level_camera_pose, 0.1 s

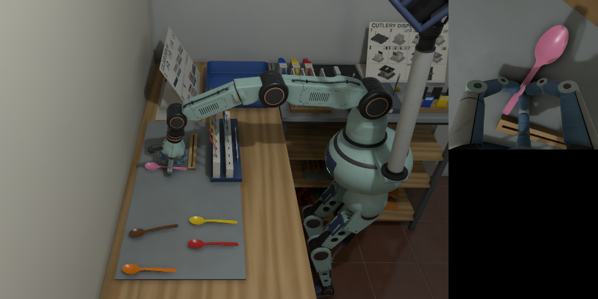R -189 1114 1191, -14 99 -1, 4 1 100, 10, tips 0 -15 132, 10 7 130, -10 7 130. Base. Camera 1973, 1 65 76, 100 -2 0
R453778548486599499504501600010t500500500i500500500m500500500 B500500500

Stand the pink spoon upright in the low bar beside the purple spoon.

R454779544487599500510501600008t500502500i500499501m499499501
